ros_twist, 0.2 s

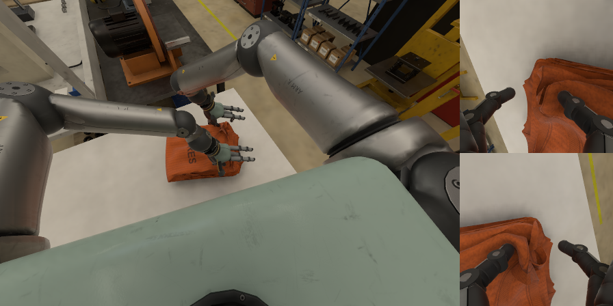R 585 -130 114, 0 -42 -91, -18 -89 41, 57, tips 0 -39 145, 23 102 129, 0 37 147, -23 102 129. L 369 -98 113, -7 -42 -90, 15 89 -43, 55, tips 0 37 145, 23 -102 129, 0 -36 146, -23 -102 129. Base. Camera 116 -17 738, 42 -13 -90, -29 -96 0

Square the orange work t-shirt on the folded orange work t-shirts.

right_twist: {linear: {x: 0.002, y: 0.004, z: 0.001}, angular: {x: -0.08, y: 0.03, z: 0.00}}
right_gripper: {position: 0.054}
right_thumb: {thumb_x: 0.000, thumb_y: 0.017, thumb_z: 0.000}
right_index: {index_x: 0.000, index_y: 0.000, index_z: 0.000}
right_middle: {middle_x: 0.000, middle_y: -0.016, middle_z: 0.000}
right_ring: {ring_x: 0.000, ring_y: 0.000, ring_z: 0.000}
left_twist: {linear: {x: 0.002, y: 0.008, z: -0.003}, angular: {x: -0.04, y: 0.02, z: 0.00}}
left_gripper: {position: 0.052}
left_thumb: {thumb_x: 0.000, thumb_y: -0.017, thumb_z: 0.000}
left_index: {index_x: 0.000, index_y: 0.000, index_z: 0.000}
left_middle: {middle_x: 0.000, middle_y: 0.016, middle_z: 0.000}
left_ring: {ring_x: 0.000, ring_y: 0.000, ring_z: 0.000}
cmd_vel: {linear: {x: 0.000, y: 0.000}, angular: {z: 0.00}}
